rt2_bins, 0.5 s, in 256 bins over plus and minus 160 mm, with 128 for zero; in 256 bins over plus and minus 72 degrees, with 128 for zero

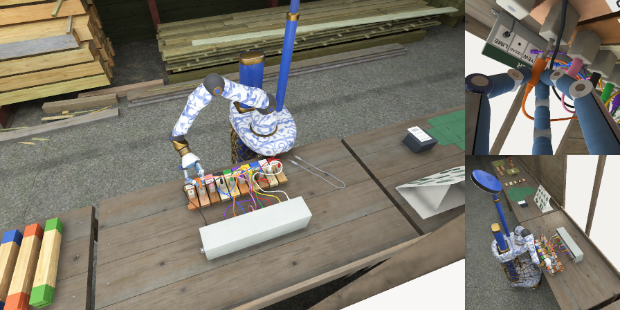R 303 -429 126, 83 24 -50, -27 96 1, 6, tips 0 -23 146, 7 1 148, -3 1 146. Base. Camera 962 -458 1092, -61 18 -77, 31 95 -3

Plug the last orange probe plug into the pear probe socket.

0 128 128 123 128 128 128 225 128 133 125 122 124 121 133 125 122 128 128 128
